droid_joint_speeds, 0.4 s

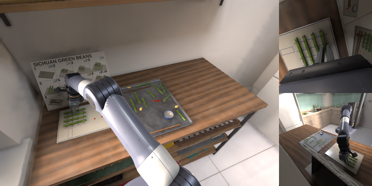R joints -27 68 38 16 68 109, 630 352 30, -2 28 -96, 100 4 -1, 10. Torso joints 505. Base. Camera 20 130 674, 68 -22 -70, -30 -95 0

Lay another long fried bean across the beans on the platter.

[0.00, 0.00, 0.00, 0.00, 0.01, 0.00, 0.77, 0.000, 0.000, 0.000, 0.000]
